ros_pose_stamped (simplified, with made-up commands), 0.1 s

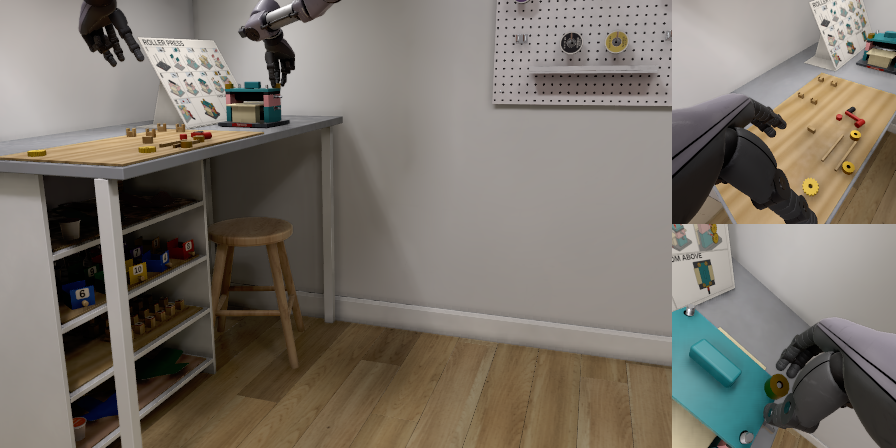R 366 -498 933, 0 -1 -100, 36 -93 1, 41, tips 15 19 125, 23 74 125, 5 74 125, -11 40 66, -27 38 59. L 160 200 1010, -12 -41 -90, -98 22 3, 96, tips 15 10 124, 26 -104 125, 5 -104 126, -11 -40 66, -27 -38 59. Base. Camera -1014 1071 998, 58 -78 -24, -81 -59 -1
right_pose: {position: {x: 0.3665, y: -0.4982, z: 0.9329}, orientation: {x: 0.983, y: 0.184, z: 0.000, w: 0.003}}
right_gripper: {position: 0.0405}
right_thumb: {thumb_x: 0.0148, thumb_y: 0.0188, thumb_z: 0.1246}
right_index: {index_x: 0.0230, index_y: 0.0745, index_z: 0.1253}
right_middle: {middle_x: 0.0050, middle_y: 0.0742, middle_z: 0.1251}
right_ring: {ring_x: -0.0113, ring_y: 0.0404, ring_z: 0.0658}
right_little: {little_x: -0.0271, little_y: 0.0378, little_z: 0.0592}
left_pose: {position: {x: 0.1597, y: 0.1998, z: 1.0096}, orientation: {x: 0.614, y: -0.759, z: 0.123, w: 0.180}}
left_gripper: {position: 0.0960}
left_thumb: {thumb_x: 0.0150, thumb_y: 0.0104, thumb_z: 0.1236}
left_index: {index_x: 0.0258, index_y: -0.1043, index_z: 0.1246}
left_middle: {middle_x: 0.0050, middle_y: -0.1042, middle_z: 0.1256}
left_ring: {ring_x: -0.0113, ring_y: -0.0400, ring_z: 0.0658}
left_little: {little_x: -0.0271, little_y: -0.0378, little_z: 0.0593}
base: {forward: 0.0000, left: 0.0000, turn_left: 0.000}

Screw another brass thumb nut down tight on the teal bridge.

right_pose: {position: {x: 0.3667, y: -0.4977, z: 0.9493}, orientation: {x: 0.983, y: 0.186, z: -0.002, w: 0.002}}
right_gripper: {position: 0.0429}
right_thumb: {thumb_x: 0.0149, thumb_y: 0.0182, thumb_z: 0.1240}
right_index: {index_x: 0.0230, index_y: 0.0765, index_z: 0.1253}
right_middle: {middle_x: 0.0050, middle_y: 0.0761, middle_z: 0.1251}
right_ring: {ring_x: -0.0116, ring_y: 0.0410, ring_z: 0.0651}
right_little: {little_x: -0.0271, little_y: 0.0379, little_z: 0.0593}
left_pose: {position: {x: 0.1600, y: 0.1999, z: 1.0097}, orientation: {x: 0.614, y: -0.758, z: 0.124, w: 0.181}}
left_thumb: {thumb_x: 0.0152, thumb_y: 0.0111, thumb_z: 0.1233}
left_index: {index_x: 0.0259, index_y: -0.1046, index_z: 0.1254}
left_middle: {middle_x: 0.0050, middle_y: -0.1035, middle_z: 0.1257}
left_ring: {ring_x: -0.0115, ring_y: -0.0403, ring_z: 0.0653}
left_little: {little_x: -0.0273, little_y: -0.0377, little_z: 0.0594}
base: {forward: 0.0000, left: 0.0001, turn_left: 0.000}
